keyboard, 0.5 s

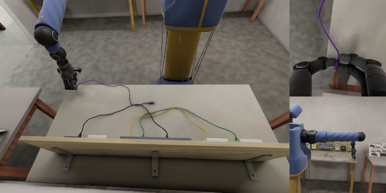R -524 681 573, -16 99 -2, 8 0 -100, 3, tips 0 -15 158, 15 12 159, -15 11 160. Camera 1570, -5 83 56, 100 6 0

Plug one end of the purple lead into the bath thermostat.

> d52 r32 s50 k6 q16 j5 x3 thumb 0 2 -1 index 0 -2 -1
